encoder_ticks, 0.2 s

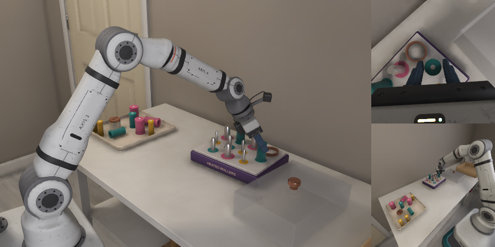R joints 4 28 93 -22 32 -140, 717 -90 101, 44 -23 -87, -47 -88 0, 39. Torso joints 333. Camera -99 -916 676, 49 77 -40, 84 -54 -1
2093,2372,3108,1799,2416,453,39,333

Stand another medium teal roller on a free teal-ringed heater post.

2090,2351,3088,1818,2455,431,39,333
